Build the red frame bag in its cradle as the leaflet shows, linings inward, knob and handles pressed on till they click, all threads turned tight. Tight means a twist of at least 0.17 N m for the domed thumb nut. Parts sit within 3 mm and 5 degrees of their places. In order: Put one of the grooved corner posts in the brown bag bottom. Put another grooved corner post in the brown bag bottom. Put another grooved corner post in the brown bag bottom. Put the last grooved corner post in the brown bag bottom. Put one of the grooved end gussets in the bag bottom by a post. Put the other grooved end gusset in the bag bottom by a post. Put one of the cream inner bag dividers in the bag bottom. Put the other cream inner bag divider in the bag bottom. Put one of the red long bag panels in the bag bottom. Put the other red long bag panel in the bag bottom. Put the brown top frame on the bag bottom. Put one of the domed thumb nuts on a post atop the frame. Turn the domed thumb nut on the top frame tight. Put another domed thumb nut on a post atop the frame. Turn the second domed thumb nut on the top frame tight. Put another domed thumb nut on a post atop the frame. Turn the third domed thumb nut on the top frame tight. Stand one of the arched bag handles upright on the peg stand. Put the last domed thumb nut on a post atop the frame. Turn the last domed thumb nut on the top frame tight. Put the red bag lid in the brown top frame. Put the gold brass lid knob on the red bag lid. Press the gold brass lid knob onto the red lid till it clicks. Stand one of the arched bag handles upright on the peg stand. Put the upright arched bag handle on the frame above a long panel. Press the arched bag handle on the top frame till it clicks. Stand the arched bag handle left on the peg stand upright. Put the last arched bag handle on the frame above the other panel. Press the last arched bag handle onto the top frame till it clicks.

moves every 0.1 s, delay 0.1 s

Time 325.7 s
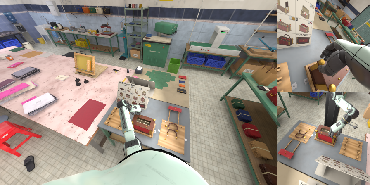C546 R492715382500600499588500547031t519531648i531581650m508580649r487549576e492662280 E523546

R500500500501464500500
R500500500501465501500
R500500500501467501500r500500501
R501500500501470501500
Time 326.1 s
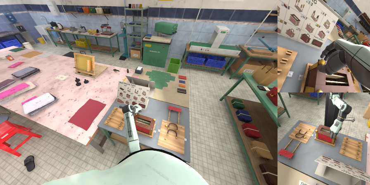C546 R492715382500600499551501586030t519532649i531581650m508581650r487549579e498666269 E523546

R501500500501471501500
R500500500501471501500
R500500500501471501500
R501500500500471500500
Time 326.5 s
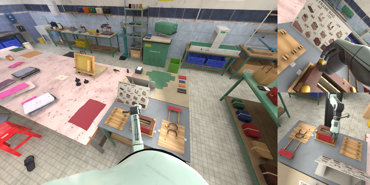C546 R492715382500600500508500600030t519532649i531581650m508581650r487549580e502667266 E523546

R501499500500472500500
R500499501500472501500
R500500501500470501500
R501500500500470501500
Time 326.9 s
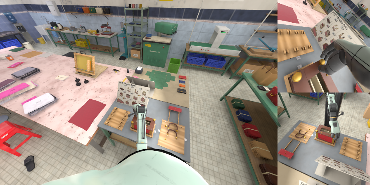C546 R492715382501600500465500594030t519532649i531581650m508581650r487549580e505666271 E523546

R501500500500470501500
R500499501500468501500
R500499501499466501500
R500499501499464500500
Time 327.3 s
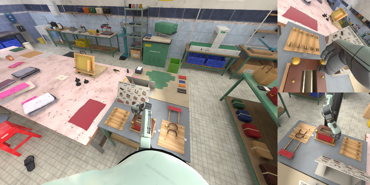C546 R492715382500600501425500567030t519532649i531581650m508581650r487549580e508662282 E523546

R500500501499462500500
R500500500499461500500
R501499500499461501500
R500498500499463501500
